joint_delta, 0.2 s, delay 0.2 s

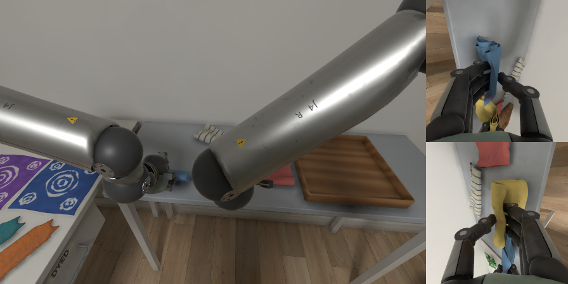R joints 125 -2 -121 124 -71 -26 35, 526 -3 104, 72 0 -69, -69 0 -72, 1, tips 0 -8 144, 23 9 147, 0 10 147, -23 10 147. L joints 118 38 -121 140 -72 -41 9, 522 180 101, 72 0 -70, 70 -1 72, 0, tips 0 8 143, 23 -13 146, 0 -10 145, -23 -13 147. Torso joints 618. Base. Camera 138 9 553, 75 7 -65, 9 -100 0

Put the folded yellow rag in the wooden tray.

R503504502498501504494499t500508496i500500499m500492497r500500500 L502504502498501504493499t500492496i500499500m500508497r500501500 B500500500
